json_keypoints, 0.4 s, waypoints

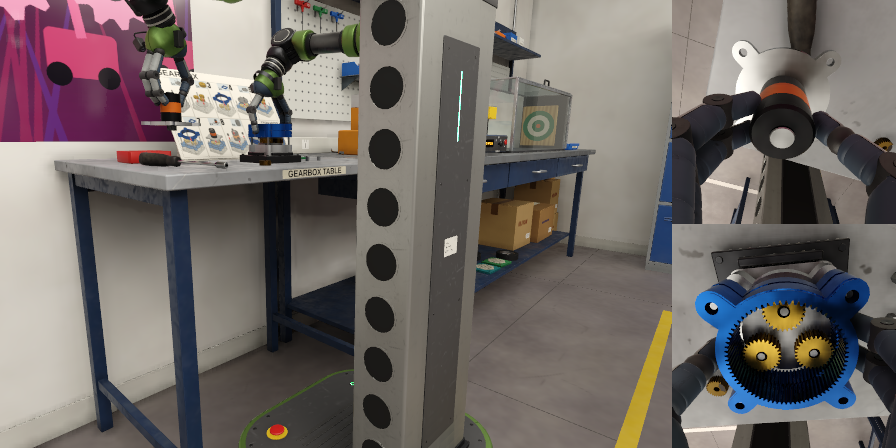R 424 -80 941, 0 0 -100, 2 -100 0, 78, tips 0 -48 145, 12 48 146, -12 48 146. L 376 225 996, 0 0 -100, 28 -96 0, 33, tips 0 26 145, 12 -24 146, -12 -25 146. Base. Camera -521 670 918, 67 -72 -20, -73 -68 1
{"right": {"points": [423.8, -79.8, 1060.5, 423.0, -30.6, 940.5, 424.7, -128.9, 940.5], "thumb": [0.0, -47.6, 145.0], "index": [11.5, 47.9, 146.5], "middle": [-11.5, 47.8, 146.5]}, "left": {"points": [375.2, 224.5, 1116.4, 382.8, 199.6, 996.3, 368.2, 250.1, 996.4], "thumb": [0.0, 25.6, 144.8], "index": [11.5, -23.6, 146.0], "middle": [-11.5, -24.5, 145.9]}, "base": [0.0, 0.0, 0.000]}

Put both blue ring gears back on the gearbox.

{"right": {"points": [422.9, -80.0, 1049.1, 422.7, -38.0, 929.2, 424.0, -121.6, 929.1], "thumb": [0.0, -24.3, 142.3], "index": [11.5, 28.2, 144.6], "middle": [-11.5, 28.1, 144.8]}, "left": {"points": [374.3, 224.4, 1118.1, 380.0, 206.5, 998.1, 369.4, 243.0, 998.2], "thumb": [0.0, -2.2, 133.4], "index": [11.5, -2.4, 138.7], "middle": [-11.5, 0.5, 135.9]}, "base": [0.4, 0.1, 0.000]}
